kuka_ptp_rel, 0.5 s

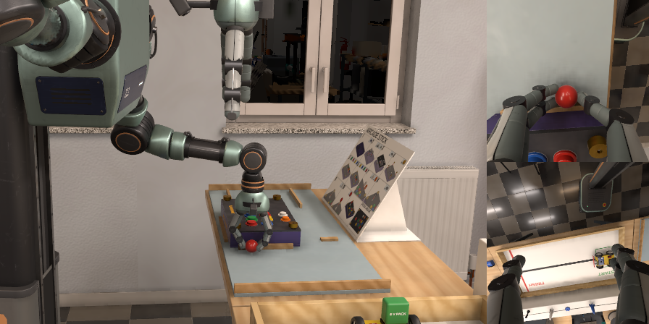R joints 28 98 125 -67 109 127, 330 -400 534, 0 0 -100, 0 100 0, 126, tips 0 -75 146, 12 74 147, -12 74 147. L joints -12 32 96 31 -84 3, 355 402 37, 0 0 -100, -100 0 0, 26, tips 0 21 145, 12 -22 146, -12 -22 146. Torso joints 906. Base. Camera 357 -1232 649, -2 97 -23, 100 2 2

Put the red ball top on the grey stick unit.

R: PTP_REL {A1 -0.43, A2 0.79, A3 -0.02, A4 0.31, A5 -0.74, A6 -0.29}
L: PTP_REL {A1 -2.70, A2 15.06, A3 7.56, A4 13.34, A5 -1.28, A6 33.03}
L: GRIP(11.4)
